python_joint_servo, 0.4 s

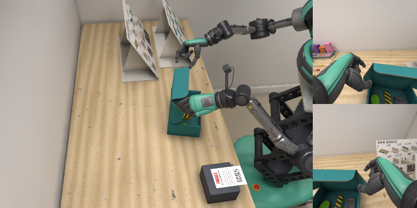R joints 56 21 -51 101 22 -66 79, 591 49 217, 24 56 -79, 97 -18 17, 30, tips 15 16 124, 15 78 125, 6 43 75, -10 40 66, -22 39 60. L joints 12 34 6 125 27 -71 60, 541 289 215, 47 -42 -78, -80 -57 -18, 31, tips 15 -15 124, 15 -78 125, 6 -44 74, -10 -40 66, -21 -39 60. Torso joints 270. Base. Camera 499 1038 1001, 14 -67 -73, -97 -23 2
right.servo_j([0.970, 0.369, -0.890, 1.771, 0.379, -1.146, 1.386])
right.gripper.move(0.030)
right.move_thumb(0.015, 0.016, 0.124)
right.move_index(0.015, 0.078, 0.125)
right.move_middle(0.006, 0.043, 0.075)
right.move_ring(-0.010, 0.040, 0.066)
right.move_little(-0.022, 0.039, 0.060)
left.servo_j([0.214, 0.600, 0.107, 2.177, 0.463, -1.237, 1.051])
left.gripper.move(0.031)
left.move_thumb(0.015, -0.015, 0.124)
left.move_index(0.015, -0.078, 0.125)
left.move_middle(0.006, -0.044, 0.074)
left.move_ring(-0.010, -0.040, 0.066)
left.move_little(-0.021, -0.039, 0.060)
torso.move(0.270)
base.move(0.000, 0.000, 0.000)

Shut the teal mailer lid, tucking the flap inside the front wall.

right.servo_j([1.100, 0.378, -0.932, 1.654, 0.602, -1.044, 1.031])
right.move_thumb(0.015, 0.015, 0.124)
right.move_middle(0.006, 0.044, 0.075)
right.move_ring(-0.010, 0.040, 0.065)
left.servo_j([0.337, 0.737, 0.052, 2.064, 0.700, -1.184, 0.752])
left.gripper.move(0.030)
left.move_ring(-0.010, -0.041, 0.066)
left.move_little(-0.021, -0.039, 0.059)
